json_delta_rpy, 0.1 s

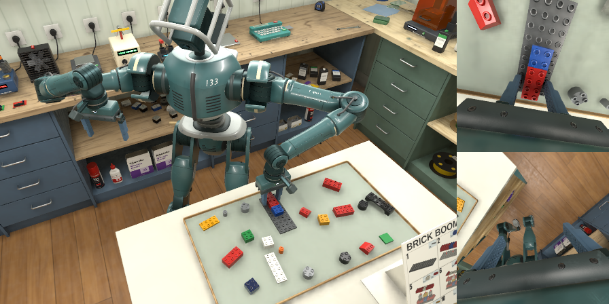R 345 -234 286, 0 0 -100, 0 -100 0, 110. L 311 302 30, 0 0 -100, 55 -83 0, 45. Base. Camera 1065 306 958, -71 -15 -68, -18 98 -2

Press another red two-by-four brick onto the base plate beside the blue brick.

{"left": {"position": {"x": 0.1, "y": -0.4, "z": 0.8}, "grip": 0.39}}
